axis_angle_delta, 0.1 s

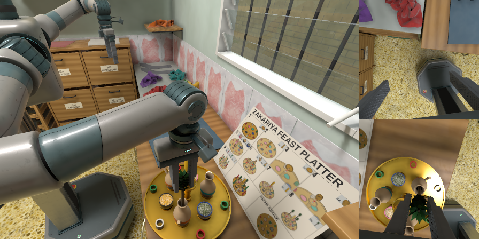R 365 -686 207, 0 0 -100, -99 16 0, 33. L 415 195 326, 0 0 -100, 0 -100 0, 128. Base. Camera 204 -938 633, 42 70 -57, 86 -51 0

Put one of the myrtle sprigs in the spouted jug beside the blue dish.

right position: 0.3 -0.1 -3.8; rotation: 0.27 0.96 0.00 1.2; gripper: 2.7
left position: 0.0 0.0 0.0; rotation: -0.95 0.32 -0.04 0.1
base: 0.0 0.0 0.0
